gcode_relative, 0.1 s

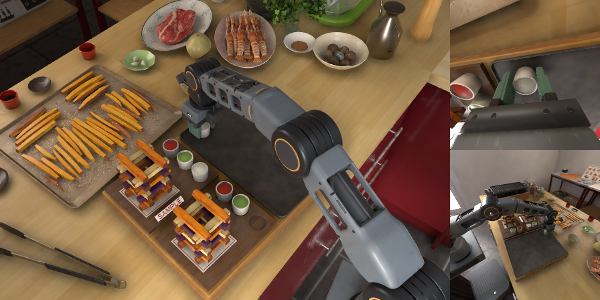R 636 -256 74, 10 -1 -100, -24 -97 -1, 40. Camera 196 384 930, 31 -54 -78, -87 -49 -1

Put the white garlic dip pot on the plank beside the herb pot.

G91 G1 X-3.2 Y2.4 Z9.0 A0.0 B0.0 C0.0 S35.7
